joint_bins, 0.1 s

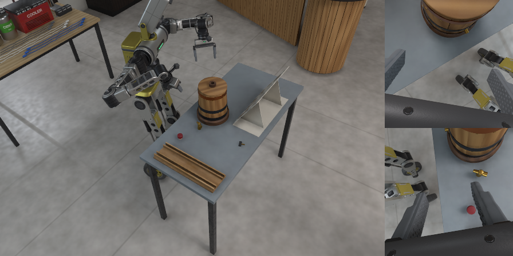R joints 101 96 -77 130 -58 85 -36, 297 -276 346, 14 47 -87, 96 -27 1, 58. L joints 85 34 -62 118 -89 96 19, 383 53 342, 16 -30 -94, -89 -45 -1, 110. Torso joints 474. Base. Camera 853 -1574 1499, -24 64 -73, 96 29 -6

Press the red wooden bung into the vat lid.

117 132 120 130 114 118 123 133 128 128 128 128 128 128 128 255 128 128 128 128
